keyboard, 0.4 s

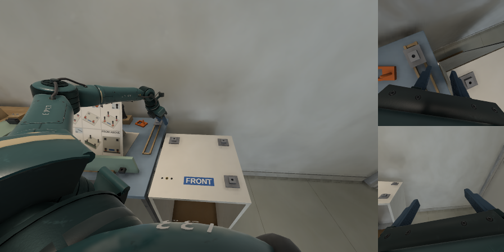R 474 266 -137, 33 12 94, 89 -38 -26, 110. L -157 451 600, 20 95 24, 78 -1 -62, 46. Base. Head 33 39. Camera 1248, 0 63 78, 100 0 0

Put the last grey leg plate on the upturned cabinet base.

L> a32 f8 w41 k2 q23 j1
